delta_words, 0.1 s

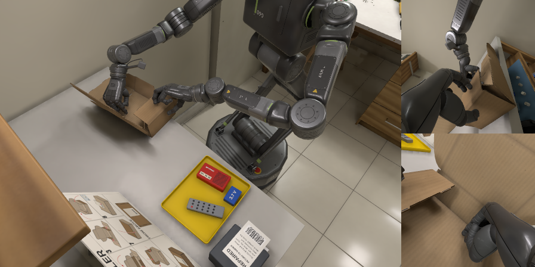R -293 820 692, 13 98 -16, -33 -11 -94, 0, tips 21 44 80, 18 45 123, 6 43 74, -10 40 66, -22 39 60. L -130 753 665, -61 76 -21, 74 46 -50, 46, tips 15 -16 124, 24 -76 125, 7 -78 125, -10 -40 66, -21 -39 60. Base. Camera 1664, 1 81 58, 100 -1 0

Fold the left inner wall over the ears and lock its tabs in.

R left 5 down 11 near 6 tipaway 1 ccw 1t500500500i497516503m500501500r500500500l500500500 L left 6 down 1 near 3 ccw 1 open 1t500501500i500498501m500500500r500500500l500500500 B500500500
